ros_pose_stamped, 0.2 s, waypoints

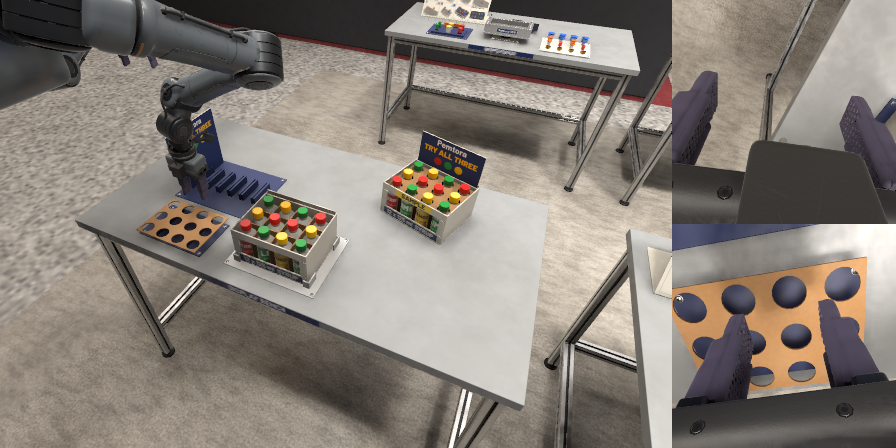R 299 -79 108, 3 1 -100, 11 -99 0, 50. L 576 393 285, 7 0 -100, 32 -95 2, 94. Base. Camera -284 -867 826, 63 36 -68, 50 -87 1
right_pose: {position: {x: 0.2987, y: -0.0787, z: 0.1081}, orientation: {x: -0.999, y: -0.053, z: -0.014, w: 0.002}}
right_gripper: {position: 0.0500}
left_pose: {position: {x: 0.5764, y: 0.3928, z: 0.2847}, orientation: {x: 0.986, y: 0.164, z: 0.033, w: 0.003}}
left_gripper: {position: 0.0940}
base: {forward: 0.0000, left: 0.0000, turn_left: 0.000}

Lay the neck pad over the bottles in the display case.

right_pose: {position: {x: 0.2919, y: -0.0605, z: 0.0659}, orientation: {x: -0.999, y: -0.043, z: -0.002, w: 0.001}}
left_pose: {position: {x: 0.5762, y: 0.3926, z: 0.2845}, orientation: {x: 0.986, y: 0.164, z: 0.033, w: 0.004}}
